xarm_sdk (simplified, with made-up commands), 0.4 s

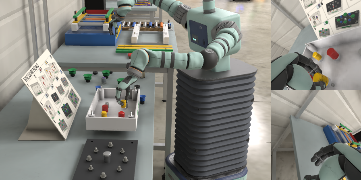R 471 -379 218, 0 0 -100, 24 -97 0, 31, tips 13 18 104, 20 61 105, 6 61 105. L 686 375 108, 0 0 -100, -91 -41 0, 15, tips 12 -26 104, 20 -53 105, 5 -54 105. Base. Camera 1192 1775 750, -35 -86 -37, -93 37 0
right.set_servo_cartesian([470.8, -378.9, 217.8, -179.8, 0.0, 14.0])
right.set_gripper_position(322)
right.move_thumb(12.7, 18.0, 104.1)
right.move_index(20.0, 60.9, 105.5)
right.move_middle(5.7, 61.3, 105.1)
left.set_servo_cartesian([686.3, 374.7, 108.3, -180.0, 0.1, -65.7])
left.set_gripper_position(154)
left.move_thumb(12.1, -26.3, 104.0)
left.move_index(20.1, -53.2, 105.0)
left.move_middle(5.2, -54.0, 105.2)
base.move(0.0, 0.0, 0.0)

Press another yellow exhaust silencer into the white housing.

right.set_servo_cartesian([470.8, -378.8, 217.8, -179.8, 0.0, 14.0])
right.set_gripper_position(326)
right.move_thumb(12.7, 17.8, 104.1)
right.move_index(19.7, 61.2, 105.5)
right.move_middle(5.7, 61.4, 105.1)
left.set_servo_cartesian([685.1, 374.8, 91.1, -179.9, 0.1, -65.7])
left.set_gripper_position(0)
left.move_thumb(13.1, -37.8, 100.5)
left.move_index(18.7, -47.6, 103.1)
left.move_middle(5.2, -47.5, 102.7)
base.move(-0.1, -0.1, 0.0)
